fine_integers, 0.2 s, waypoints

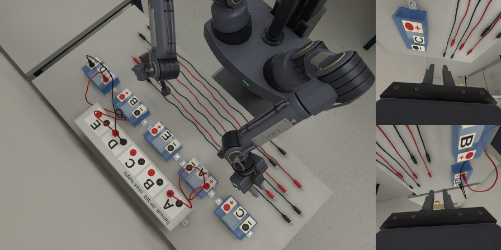R 457 -225 166, 2 -65 -76, 99 -9 10, 21. L 474 364 168, 0 63 -78, -100 -5 -4, 21. Base. Camera 690 268 1131, -20 -21 -96, -73 68 0
45659,-22534,16591,18994,16824,-5955,2148,47417,36443,16801,-18761,17680,6188,2100,0,0,0

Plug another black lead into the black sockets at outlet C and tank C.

44698,-19539,14161,17144,16358,-7886,2148,45374,41601,14338,-17122,16602,7967,2100,1,15,1
